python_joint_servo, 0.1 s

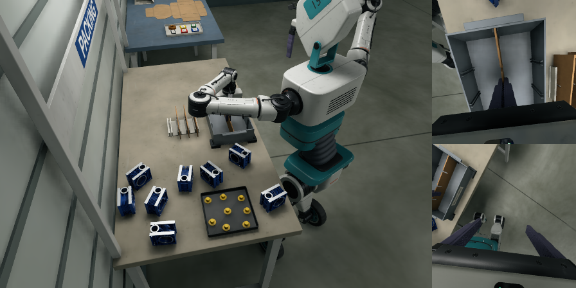R joints 150 41 -111 109 -43 97 -118, 330 -173 329, 0 0 -100, 0 -100 0, 128. L joints 101 59 -104 124 92 -83 40, 375 237 60, 1 0 -100, 41 91 0, 3. Torso joints 322. Base. Camera -566 973 1038, 59 -41 -70, -58 -81 -1
right.servo_j([2.613, 0.713, -1.930, 1.895, -0.743, 1.694, -2.052])
right.gripper.move(0.128)
left.servo_j([1.756, 1.027, -1.810, 2.162, 1.598, -1.447, 0.695])
left.gripper.move(0.003)
torso.move(0.322)
base.move(0.000, 0.000, 0.000)

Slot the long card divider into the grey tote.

left.servo_j([1.740, 1.028, -1.817, 2.163, 1.578, -1.432, 0.696])
left.gripper.move(0.000)
